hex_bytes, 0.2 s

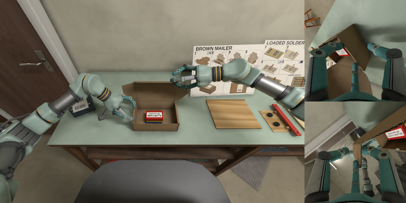R 102 367 454, -91 34 24, -8 41 -91, 36, tips 0 -26 146, 23 11 146, -22 15 148. L -115 533 388, 57 82 -1, -82 57 2, 70, tips 0 43 147, 37 -21 146, -37 -21 146. Base. Head 0 49. Camera 1461, 0 75 66, 100 0 0

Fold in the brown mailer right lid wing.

8037E77F37E27EC9D0C288008008008048107FD7FD7F47F8800800800800800800808800800800800800800800800800800800800800800
